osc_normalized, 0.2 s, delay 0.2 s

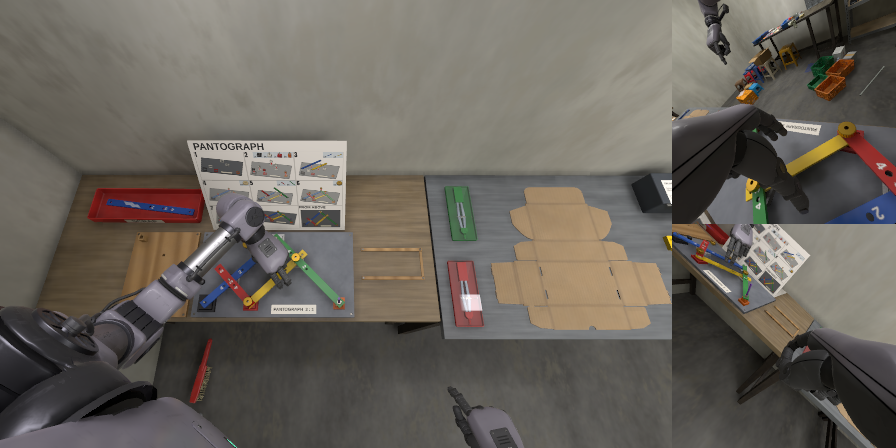R 251 -270 166, 0 0 -100, 70 71 0, 0, tips 33 78 95, 26 110 121, 5 40 64, -11 37 59, -27 36 54. L 274 302 74, -10 0 -99, 16 99 -1, 87, tips 15 3 125, 25 -97 126, 5 -100 125, -11 -40 66, -27 -38 59. Base. Head 35 68. Camera 207 33 939, 31 22 -93, 57 -82 0

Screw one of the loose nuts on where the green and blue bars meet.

[0.000, 0.000, 0.000, 0.000, 0.000, 0.000, 1.00, 0.000, 0.000, 0.000, 0.000, 0.000, 0.000, 0.000, 0.000, 0.000, 0.000, 0.000, 0.000, 0.000, 0.000, 0.000, 0.038, 0.176, 0.010, 0.041, -0.037, 0.462, -0.29, 0.001, -0.026, 0.001, -0.004, 0.041, 0.000, 0.000, 0.041, 0.000, 0.000, 0.000, 0.000, 0.000, 0.000, 0.000, 0.000, 0.000, 0.000, 0.000, 0.000]
